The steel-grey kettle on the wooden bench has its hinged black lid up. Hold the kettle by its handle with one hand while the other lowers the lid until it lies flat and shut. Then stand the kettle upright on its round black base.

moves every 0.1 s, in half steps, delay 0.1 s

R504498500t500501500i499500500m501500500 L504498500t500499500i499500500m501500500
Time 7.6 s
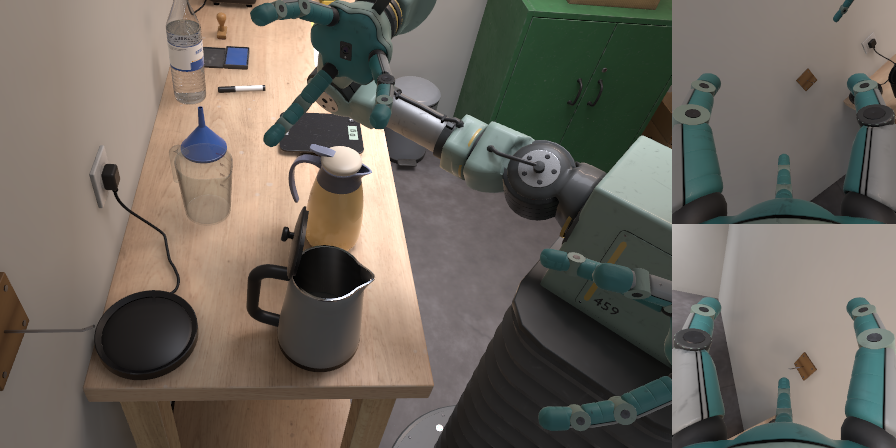C546 R499580371455507411411506545142t500418647i571541647m429541647e514632462 L556591315402507516517523596142t500582647i571459647m429459647e651613253

R502488508500498496500t500509500i492496500m508496500 L504502505504502498500t500491500i492505500m508505500
R501472519502494489500t500512500i490494500m510494500 L507510511510504494500t500488500i490506500m510506500
R498456536500490479500t500511500i491494500m509494500e562434568 L508518518519506490500t500489500i490506500m510506500
R497448549500488472500t500508499i491495499m509495499e563428559 L510526527528508488500t500492500i491505500m509505500
R496452555499486465500t500506500i491495500m509495500 L509532533532510484500t500494500i490506500m510506500
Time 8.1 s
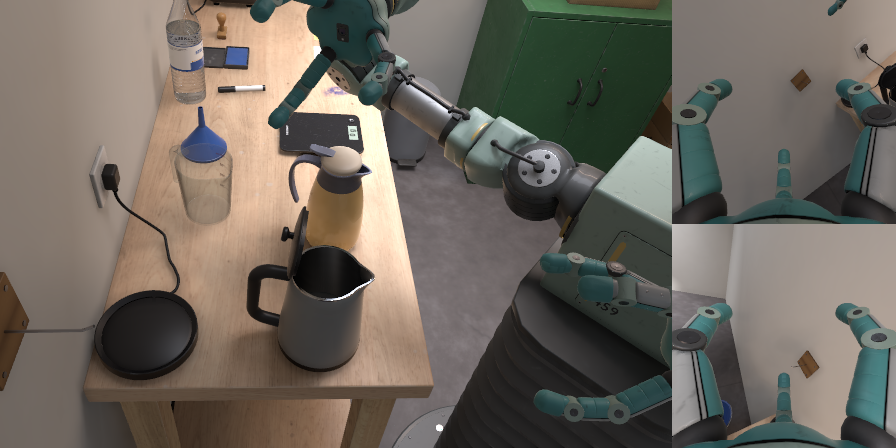C546 R498574377462513409410517540116t500433647i557533647m443533647e522623472 L557595319403510521522510597117t500567647i558467647m442467647e650615252

R490464557501484462500t500505500i492496500m508496500 L503540534537512480500t500495500i490506500m510506500
R486486557503484458500t500506500i496498500m504498500 L497544533538512478500t500495500i490505500m510505500
R484508556504484456500t500499500 L493546533539510476500t500493500i490506500m510506500
R486526549506486462500t500504501i489493500m511493500 L492542530535508479500t500492500i490506500m510506500
R488532541505490471500t500501500i499499500m501499500 L492534526528506484500t500492500i490506500m510506500
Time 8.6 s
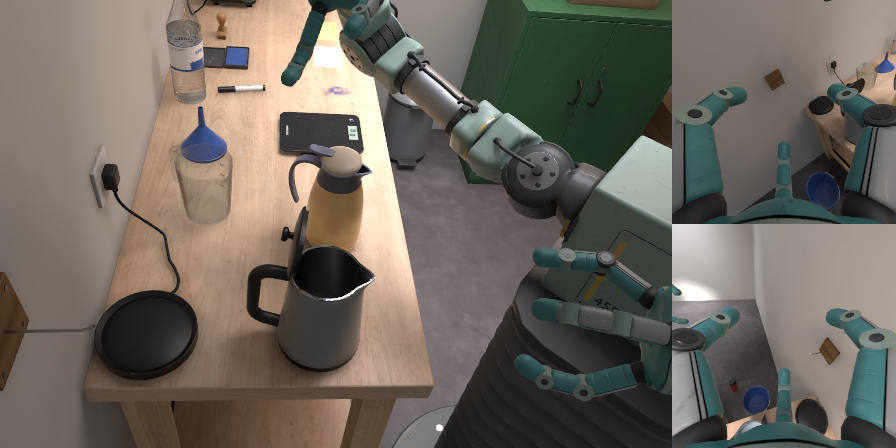C546 R495573387476524406414541532103t500437647i550529647m450529647e525620474 L556604325407518531528482594091t500558647i544475647m456475647e643624253

R491534532504492477500t500503500i497498500m503498500 L495526520521506487500t500492500i490506500m510506500
R495534525505494480500t500502500i505503500m495503500e475534483 L496522516516504488500t500491500i490506500m510506500
R494536522506494481500t500502500e498520503 L496522516516504488500t500491500i495503500m505503500
R491552527507494479500e535500536 L491530520520504486500t500489500i495503500m505503500
R486572536508492474500e561496558 L486536524524506482500t500488500i496502500m504502500
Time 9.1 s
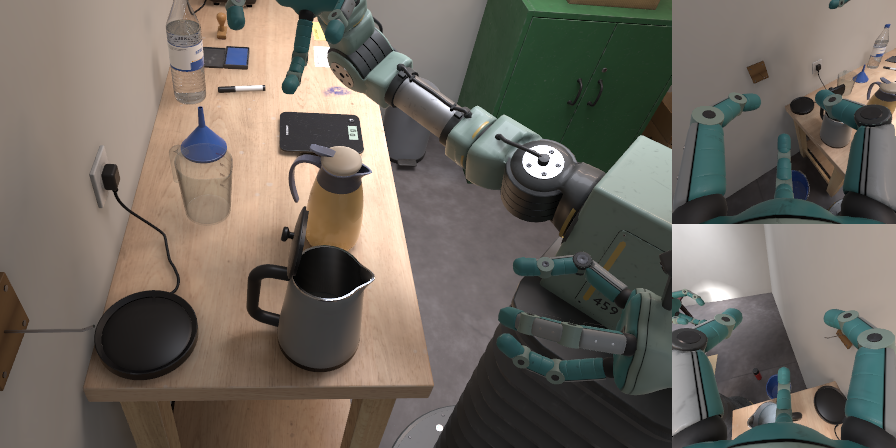C546 R492583393487531406421554529102t500441647i551529647m449529647e524625474 L553611330410522538528464589062t500543647i532482647m468482647e638629254

R481590542508492470500 L480546530528506479500t500498499i497502499m503502499
R477606544510492467500 L473552535530506476500t500492498i487507496m513507496
R473618542510494467500 L466562538532506472500t500495500i499500500m501500500
R475626539512494468500 L459568539534506469500t500491499i492505498m508505498
R476626537512494470500 L457570540535504467500t500498501i505497502m495497502
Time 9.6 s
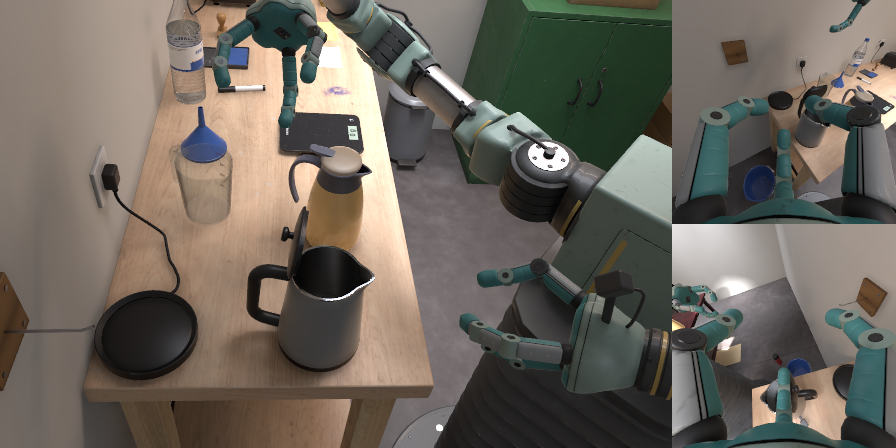C546 R488605402499538407433568528102t500441647i551530647m449530647e536625484 L547622337416528547524442578045t500534646i525485646m475485646e629641258

R478626534514494471500 L454572540535504467500
R479626532513494473500 L452574544532504468500
R480628530513496473500 L449576545531504467500t500501500
R480628530512496475500 L446576545529502466500
R481630528514496476500 L445578544530502464500
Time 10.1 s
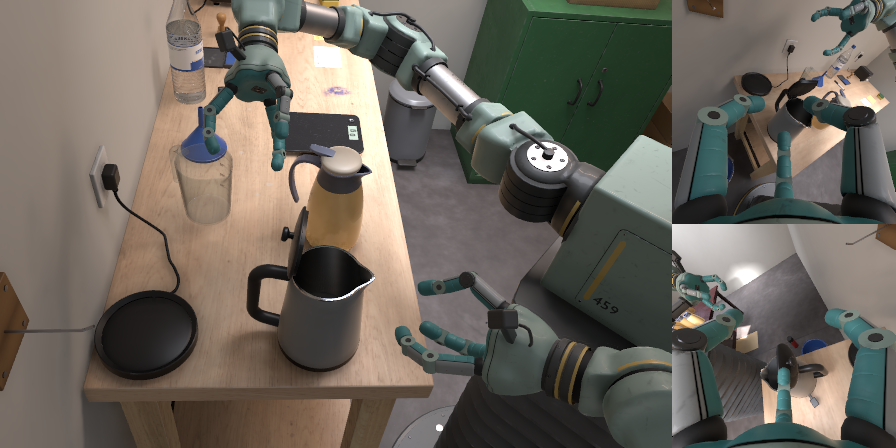C546 R482633409512545411447578533102t500441647i551530647m449530647e539626486 L536639346426536557508421560051t500534647i529483647m471483647e618654267

R482630527514496476500e478510485 L442578545530500464500
R482630524513496477500e468514479 L440576544528500463500
R483628522514498476500e464514475 L441572542526500462500
R483626518516498477500e458514469 L445566540526500462500
R486620517516498477500e454516464 L453558538524500463500
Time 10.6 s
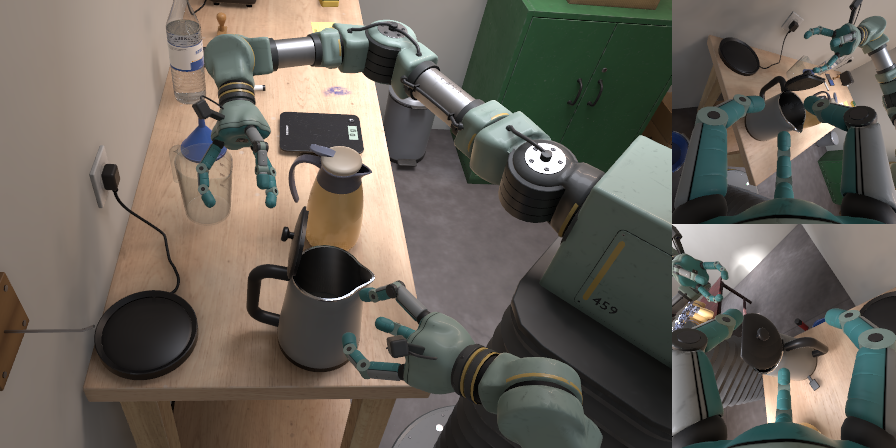C546 R478665414523550417462583540102t500441647i551530647m449530647e533628483 L521657357438542567482410540051t500534647i529483647m471483647e609664279

R489608512517496478500 L463544532521498468500
R493588508516498479500 L472530525516498472500
R499562502514498483500 L483518518512498479500
R503538499510498487500 L491508511509498484500
R504518498
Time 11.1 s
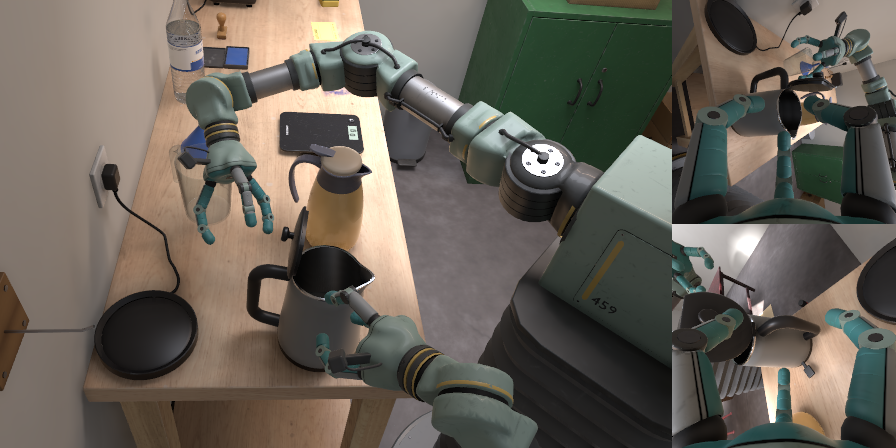C546 R476681416532554422473584547102t500441647i551530647m449530647e525631476 L516663361446545571465411530051t500534647i529483647m471483647e603666286

R504506498504500498500 L503498502502500497500
hold
R504496500
hold
hold
hold
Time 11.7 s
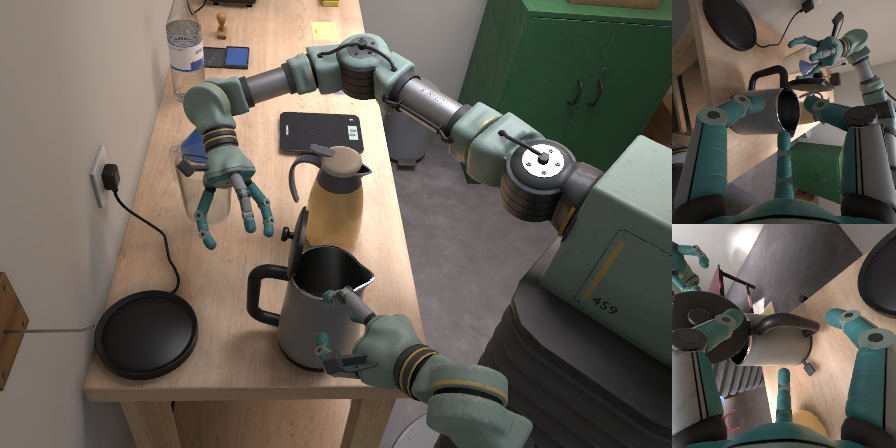C546 R476682416532555423473583548102t500441647i551530647m449530647e525631475 L516663361446545571465411530051t500534647i529483647m471483647e603666287

hold
R505492499 L504496500
R507492500 L506494501
hold
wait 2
L503498499
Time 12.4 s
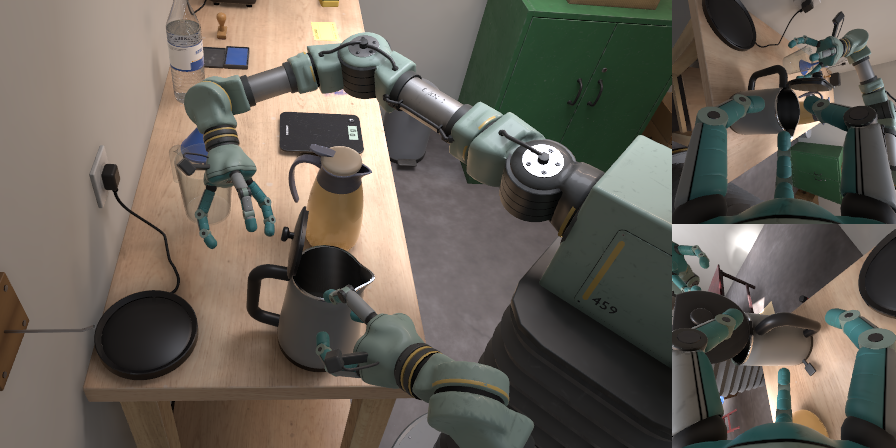C546 R476681415532555423473583548102t500441647i551530647m449530647e525631476 L516663361446545571465411530051t500534647i529483647m471483647e603666286

hold
R507502492t500506500i497498500m503498500
R513508482
R521518468i496498500m504498500
R527528453i496498500m504498500
R528532447i496498500m504498500
R528532447i496498500m504498500
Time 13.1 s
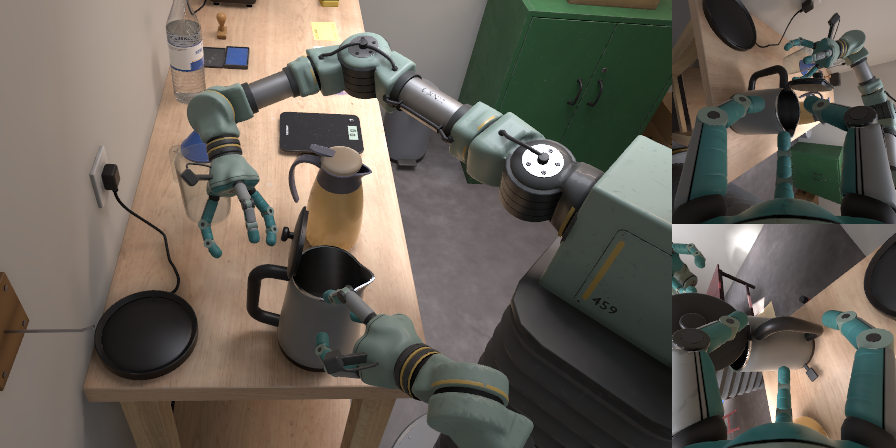C546 R479685410532555423473583548091t500447647i547527647m453527647e525631476 L516663361446545571465411530051t500534647i529483647m471483647e603666286

R524528454t500501500i496498500m504498500
R521522464t500503500i496498500m504498500
R517514475i496497500m504497500
R510506487t500504500i496497500m504497500
Rt500505500i496497500m504497500
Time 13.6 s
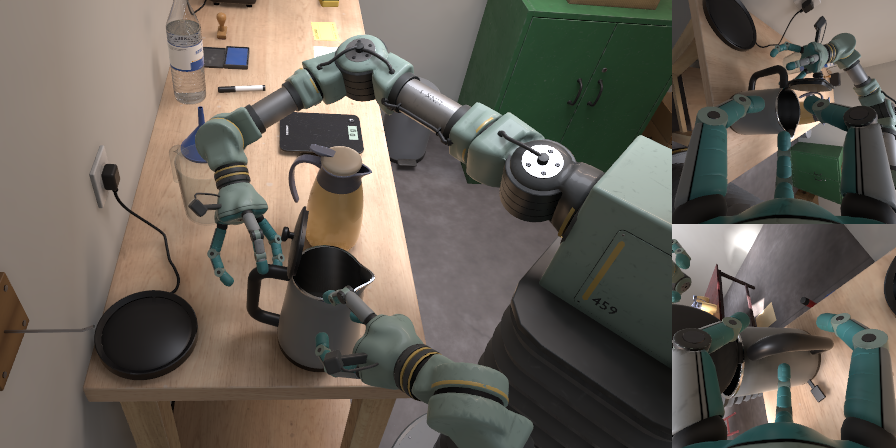C546 R483691401532555423473583548080t500450647i541523647m459523647e524632475 L516663361446545571465411530051t500534647i529483647m471483647e603666287

Ri496498500m504498500
Rt500505500i495498500m505498500
Rt500505500i495498500m505498500
Rt500505500i495497500m505497500
Rt500506500i495497500m505497500
